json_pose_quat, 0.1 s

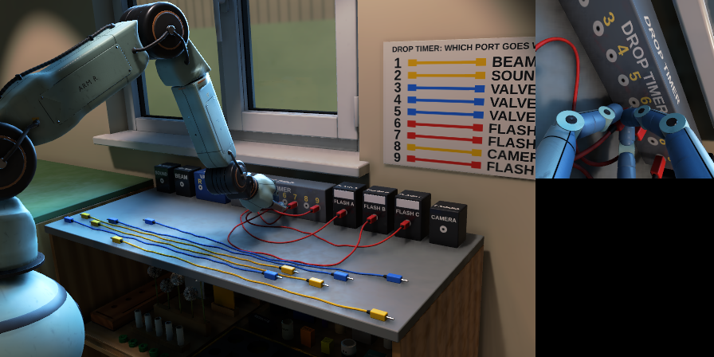R 654 -25 51, 86 14 -50, 39 -81 44, 4, tips 0 -11 146, 3 2 142, -12 10 146. Base. Camera -403 -844 484, 76 60 -27, 61 -79 -6
{"arm": {"position": [0.654, -0.025, 0.051], "rotation": [0.090, 0.814, 0.292, 0.494], "gripper": 0.004, "thumb": [0.000, -0.011, 0.146], "index": [0.003, 0.002, 0.142], "middle": [-0.012, 0.010, 0.146]}, "base": [0.000, 0.000, 0.000]}

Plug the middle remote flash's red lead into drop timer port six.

{"arm": {"position": [0.655, -0.025, 0.051], "rotation": [0.089, 0.814, 0.293, 0.494], "gripper": 0.000, "thumb": [0.000, 0.001, 0.140], "index": [-0.005, -0.003, 0.136], "middle": [0.004, -0.002, 0.137]}}
